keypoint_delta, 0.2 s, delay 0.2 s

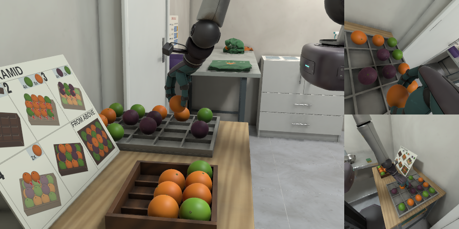R 20 250 1070, 0 100 2, -51 -1 86, 47, tips 15 16 124, 24 77 125, 6 77 125, -10 42 56, -22 42 51. Base. Camera 1205, 0 27 96, 100 -1 0

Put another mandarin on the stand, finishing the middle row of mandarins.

R496505370497502531508497503t500512499i499494500m500494499r500499501l500500500 B500500500
